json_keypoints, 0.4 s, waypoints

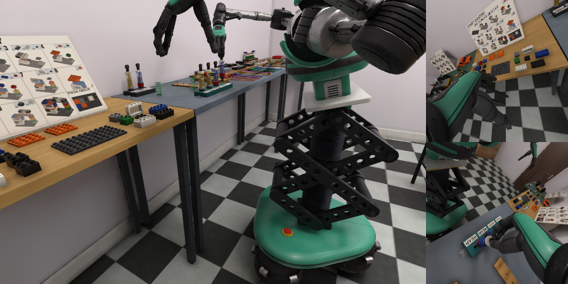R 472 -234 966, -1 0 -100, -17 99 0, 7, tips 15 36 126, 24 58 125, 6 57 126, -10 43 56, -22 42 51. L 362 432 1021, -1 -1 -100, -98 -19 1, 96, tips 15 12 123, 21 -106 124, 4 -106 125, -13 -107 122, -28 -104 102. Base. Camera 139 951 1042, 29 -87 -41, -95 -30 -3
{"right": {"points": [473.4, -233.4, 1086.0, 474.2, -246.9, 966.0, 469.6, -220.8, 966.0], "thumb": [15.5, 36.1, 125.7], "index": [23.7, 58.0, 125.3], "middle": [6.2, 57.3, 126.1], "ring": [-10.4, 42.5, 55.7], "little": [-22.1, 42.2, 51.0]}, "left": {"points": [363.2, 432.7, 1140.6, 304.8, 420.3, 1021.4, 418.6, 442.8, 1019.8], "thumb": [15.1, 12.0, 123.1], "index": [21.1, -105.7, 124.2], "middle": [4.0, -106.2, 125.3], "ring": [-12.5, -106.9, 121.6], "little": [-28.1, -104.4, 102.2]}, "base": [0.0, 0.0, 0.000]}

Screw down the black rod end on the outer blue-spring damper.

{"right": {"points": [473.3, -233.7, 1085.7, 475.6, -256.2, 965.8, 467.9, -212.0, 965.7], "thumb": [15.4, 25.2, 124.6], "index": [23.7, 69.3, 125.2], "middle": [6.3, 67.3, 125.0], "ring": [-10.4, 41.5, 59.7], "little": [-21.1, 40.2, 56.0]}, "left": {"points": [363.1, 432.6, 1140.6, 304.7, 420.3, 1021.4, 418.5, 442.8, 1019.8]}, "base": [0.1, 0.1, 0.000]}
